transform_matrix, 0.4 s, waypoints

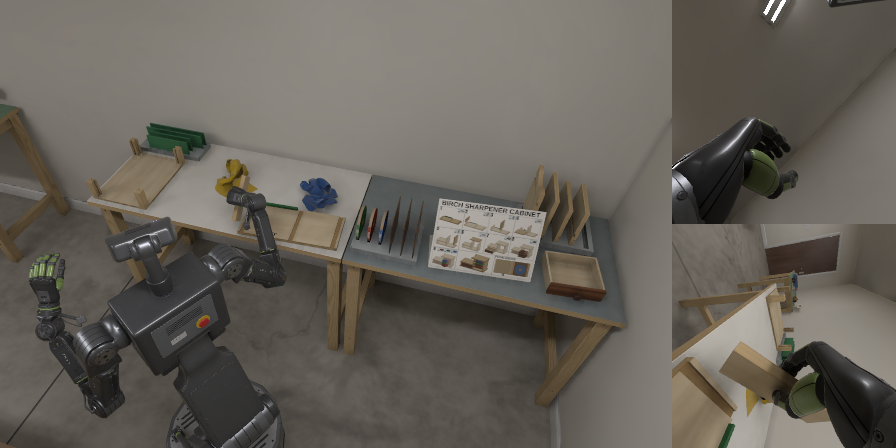R 426 -529 169, 51 -51 -69, 80 57 17, 13, tips 15 32 124, 24 60 125, 6 61 125, -10 43 56, -22 42 51. L 398 172 375, 68 -69 25, 19 -17 -97, 28, tips 15 -25 124, 22 -69 125, 4 -69 125, -13 -69 122, -28 -71 110. Base. Camera -903 212 1528, 49 -50 -71, -70 -71 1
right matrix: -0.308 0.800 0.515 0.426 0.639 0.575 -0.511 -0.529 -0.704 0.172 -0.689 0.169; gripper: 0.013; thumb: 0.015 0.032 0.124; index: 0.024 0.060 0.125; middle: 0.006 0.061 0.125; ring: -0.010 0.043 0.056; little: -0.022 0.042 0.051
left matrix: -0.713 0.190 0.675 0.398 -0.701 -0.167 -0.693 0.172 -0.019 -0.968 0.252 0.375; gripper: 0.028; thumb: 0.015 -0.025 0.124; index: 0.022 -0.069 0.125; middle: 0.004 -0.069 0.125; ring: -0.013 -0.069 0.122; little: -0.028 -0.071 0.110
base: 0.000 0.000 0.000

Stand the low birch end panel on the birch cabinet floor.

right matrix: -0.282 0.820 0.499 0.425 0.654 0.545 -0.526 -0.542 -0.702 0.178 -0.689 0.100; gripper: 0.000; thumb: 0.016 0.046 0.119; index: 0.022 0.052 0.122; middle: 0.006 0.055 0.122; ring: -0.010 0.042 0.056; little: -0.021 0.040 0.052
left matrix: -0.715 0.190 0.673 0.398 -0.699 -0.170 -0.694 0.171 -0.018 -0.967 0.254 0.375
base: -0.001 0.000 0.000
